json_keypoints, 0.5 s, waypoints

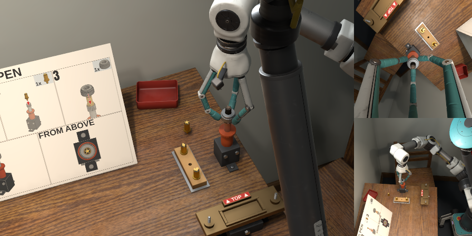R 645 -176 156, 0 0 -100, 99 12 0, 32, tips 0 -22 199, 20 10 200, -19 12 200. Base. Camera -86 353 1134, 59 -32 -74, -51 -86 -4
{"arm": {"points": [644.7, -176.9, 276.3, 618.8, -179.5, 156.3, 670.5, -173.3, 156.3], "thumb": [0.0, -22.3, 198.9], "index": [19.6, 10.3, 199.7], "middle": [-19.4, 12.0, 199.8]}, "base": [0.0, 0.0, 0.000]}

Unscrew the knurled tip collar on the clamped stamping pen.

{"arm": {"points": [644.3, -177.2, 276.2, 630.4, -151.4, 156.4, 658.2, -201.8, 156.1], "thumb": [0.0, -24.9, 198.9], "index": [22.1, 12.8, 199.7], "middle": [-22.4, 12.9, 199.8]}, "base": [-0.1, 0.3, 0.000]}
